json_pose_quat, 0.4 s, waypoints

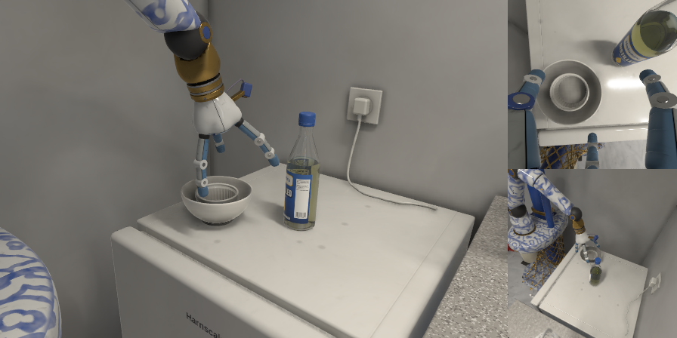R 98 542 985, 6 35 -93, 86 -50 -14, 142, tips 0 -82 146, 71 41 147, -71 41 147. Camera 554 37 1226, -59 73 -34, 78 63 3
{"arm": {"position": [0.098, 0.542, 0.985], "rotation": [0.142, -0.858, -0.481, -0.112], "gripper": 0.142, "thumb": [0.000, -0.082, 0.146], "index": [0.071, 0.041, 0.147], "middle": [-0.071, 0.041, 0.147]}}

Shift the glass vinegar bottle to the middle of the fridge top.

{"arm": {"position": [0.168, 0.540, 1.019], "rotation": [0.261, -0.737, -0.552, -0.289], "thumb": [0.000, -0.083, 0.146]}}
